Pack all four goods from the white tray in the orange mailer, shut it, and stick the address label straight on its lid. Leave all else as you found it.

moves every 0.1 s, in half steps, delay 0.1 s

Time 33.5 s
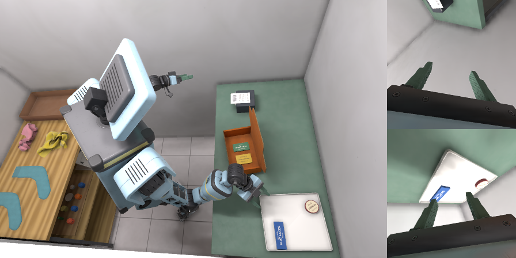C559 R532781302547579461576485563060e444782312 L445751485585533541447555565079e336777450

R525502433502536508500e553482496
R525504438503538510500e555478495
R526506442505536509500
R526506444505536509500
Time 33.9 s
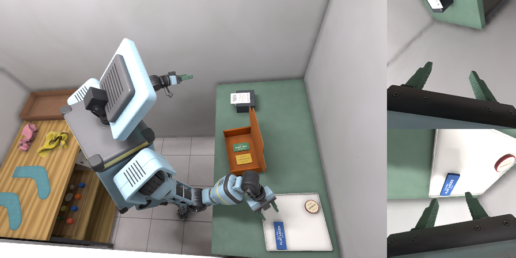C559 R537782290532582453590489542057e456778312 L445751485585533541447555565079e336777450

R524512449506534511500
R525514452507534510500
R524520457509534510500
R520526462509532510500
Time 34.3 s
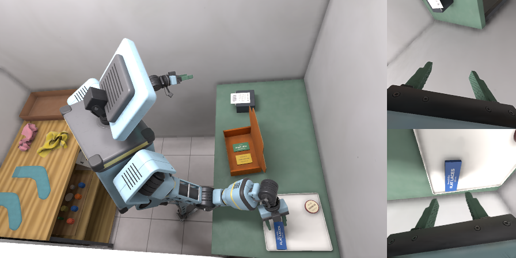C559 R543785278510587453599496513057e468771312 L445751485585533541447555565079e336777450

R511528476507526508500
R507526487504520505500
R501516497
R500504500500502500500
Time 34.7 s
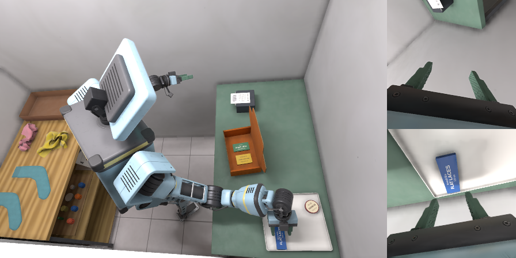C559 R544790274499589455600500498057e473767312 L445751485585533541447555565079e336777450

hold
hold
R502514499
R503530497
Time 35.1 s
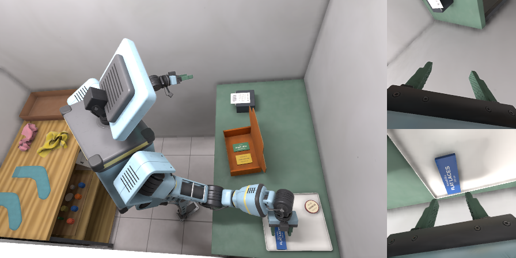C559 R544791274499589455600500498057e473767312 L445751485585533541447555565079e336777450

R503546497502502499500
R505554496
R504552499
R502542499
